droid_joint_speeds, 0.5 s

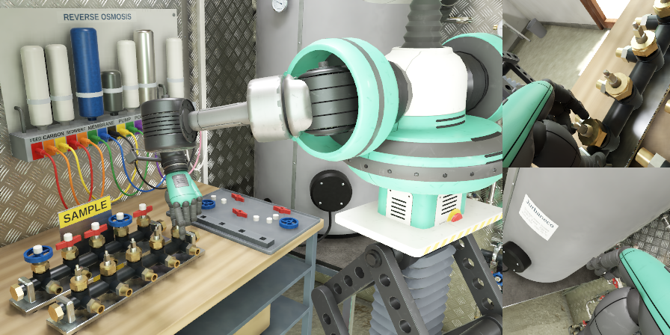R joints 66 118 -15 137 106 -94 58, 264 -355 486, -1 0 -100, 88 -48 -1, 96, tips 15 -12 123, 21 106 124, 4 106 125, -13 107 122, -28 104 102. L joints 78 40 -98 70 97 -105 -160, 434 288 83, 0 0 -100, 98 -19 0, 29, tips 15 -17 124, 15 -78 125, 6 -43 73, -10 -40 64, -22 -39 57. Torso joints 334. Base. Camera -505 753 597, 77 -56 -32, -58 -81 1

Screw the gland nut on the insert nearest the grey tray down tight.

[0.00, 0.00, 0.00, 0.00, 0.00, 0.00, 0.00, 0.00, 0.000, 0.000, 0.000, 0.000, 0.000, 0.000, 0.000, 0.000, 0.000, 0.000, 0.000, 0.000, 0.000, 0.000, 0.000, -0.05, 0.08, 0.12, -0.06, 0.22, 0.06, 0.42, 0.69, 0.000, 0.000, 0.000, 0.000, 0.000, 0.000, 0.000, 0.000, 0.002, 0.000, 0.000, 0.003, 0.002, 0.000, 0.003, 0.001, 0.000, 0.000, 0.000]
